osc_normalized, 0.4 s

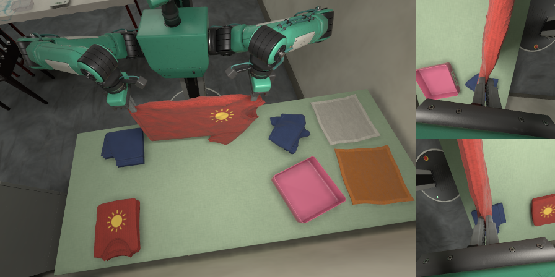R 528 -93 398, -1 -1 -100, 100 9 -1, 4. L 489 338 401, 0 0 -100, -100 -8 0, 4. Base. Camera 892 224 947, -40 -7 -91, -3 100 -6

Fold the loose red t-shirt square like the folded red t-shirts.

[0.000, 0.000, 0.000, 0.000, 0.000, 0.000, 1.00, 0.000, 0.000, 0.000, 0.000, 0.000, 0.000, 0.93, 0.000, 0.000, 0.000]
